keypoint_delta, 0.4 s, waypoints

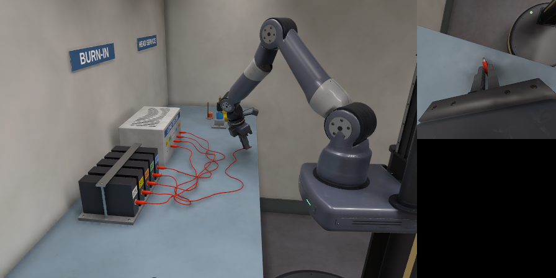R 167 523 1252, 35 92 17, 44 0 -90, 9. Camera 557, 0 37 93, 100 -1 0

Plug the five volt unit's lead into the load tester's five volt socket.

R483456474474499517479499544
